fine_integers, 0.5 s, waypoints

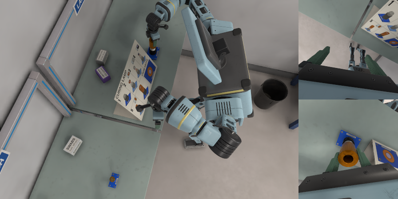R 409 -356 134, 0 1 -100, -38 92 0, 51. L 392 272 399, 0 0 -100, 0 -100 0, 110. Base. Camera 428 682 1521, 0 -40 -92, -100 0 0
40877,-35625,13419,-6082,30766,93,5074,39244,27185,39872,31414,-5,16,11000,0,0,0

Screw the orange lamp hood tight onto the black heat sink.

40860,-35584,11625,-6077,30757,98,4277,39226,27188,39877,31414,-5,17,11000,-1,-1,-1
